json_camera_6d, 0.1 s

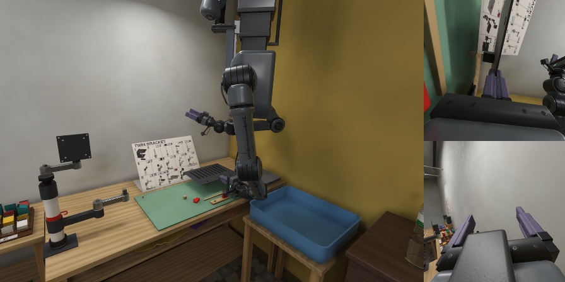R -139 -179 1350, -91 -42 0, 14 -31 94, 94. L 59 222 1290, -60 -23 76, 3 -96 -27, 3. Base. Camera 1394, 2 -97 -26
{"right": {"position": [-0.139, -0.179, 1.350], "rotation": [0.400, -0.850, -0.343, 0.144, -0.312, 0.939], "gripper": 0.094}, "left": {"position": [0.059, 0.222, 1.290], "rotation": [-0.799, 0.142, -0.584, 0.028, -0.962, -0.272], "gripper": 0.003}, "base": [0.000, 0.000, 0.000]}

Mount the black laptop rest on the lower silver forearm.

{"right": {"position": [-0.140, -0.179, 1.350], "rotation": [0.400, -0.850, -0.342, 0.144, -0.311, 0.940], "gripper": 0.094}, "left": {"position": [0.047, 0.204, 1.270], "rotation": [-0.800, 0.138, -0.584, 0.044, -0.957, -0.287], "gripper": 0.000}, "base": [0.000, 0.000, 0.000]}
